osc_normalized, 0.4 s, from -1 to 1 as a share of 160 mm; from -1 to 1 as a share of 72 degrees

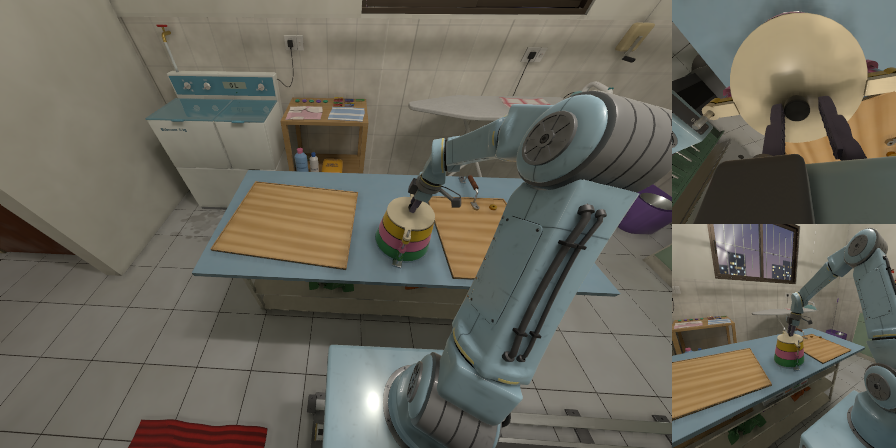R 544 -34 185, 4 17 -98, 97 -26 -1, 35. Base. Camera 19 188 675, 67 3 -74, 4 -100 0

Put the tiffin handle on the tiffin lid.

[0.066, -0.020, 0.164, 0.017, -0.032, -0.148, 0.03, 0.000, 0.000, 0.000]
